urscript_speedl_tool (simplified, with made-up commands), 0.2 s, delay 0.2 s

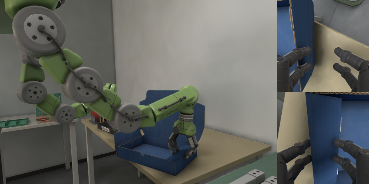R 177 331 785, -11 99 9, -77 -14 62, 43, tips 18 -30 146, 18 28 146, -18 28 146, -18 -30 147. L -97 296 1035, 29 93 -24, -72 37 58, 43, tips 18 30 146, 18 -30 147, -18 -30 147, -18 30 147. Base. Camera 388, 0 7 100, 100 4 0

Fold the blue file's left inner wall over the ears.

right: speedl(in_tool([0.000, 0.000, 0.000, 0.00, 0.00, 0.00]), a=5)
right: rq_move(199)
right: set_thumb([0.000, -0.013, 0.005])
right: set_index([0.000, 0.012, 0.001])
right: set_middle([0.000, 0.012, 0.001])
right: set_ring([0.000, -0.018, 0.002])
left: speedl(in_tool([0.000, -0.111, 0.094, -0.17, 0.01, 0.03]), a=5)
left: rq_move(163)
left: set_thumb([0.000, 0.000, 0.000])
left: set_index([0.000, 0.000, 0.000])
left: set_middle([0.000, 0.000, 0.000])
left: set_ring([0.000, 0.000, 0.000])
set_base([0.000, 0.000, 0.00])
